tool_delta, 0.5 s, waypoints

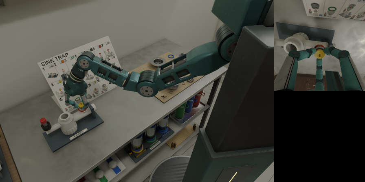R -277 654 620, 0 100 0, 96 0 29, 26, tips 0 -20 152, 19 11 152, -19 11 152. Base. Camera 783, -1 68 73, 100 2 0

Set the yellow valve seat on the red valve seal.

R500500510500500500485t500506497i491494496m509494496 B500500500
